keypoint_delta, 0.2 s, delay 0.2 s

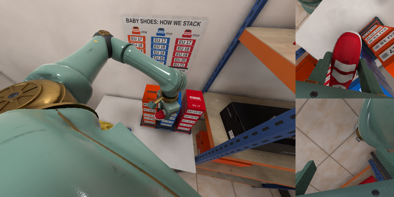R 233 946 -281, 0 100 0, -75 0 66, 110. L 84 427 259, 0 100 0, -37 0 93, 47. Base. Head 41 50. Camera 1507, 0 77 64, 100 0 0

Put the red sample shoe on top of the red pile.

R500500500 L594485554481499479517500524
